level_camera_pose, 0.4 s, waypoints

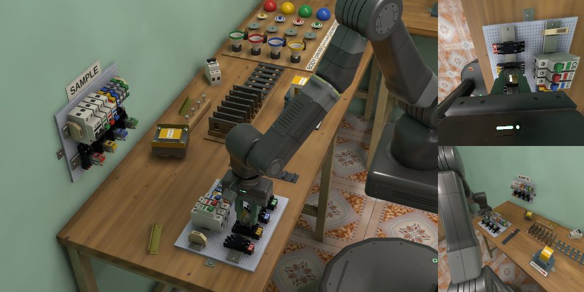R 35 991 951, 0 100 0, -92 0 40, 26. Base. Camera 1058, -2 63 78, 100 3 0
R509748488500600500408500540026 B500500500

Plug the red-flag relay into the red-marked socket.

R509748488500600500408500540041
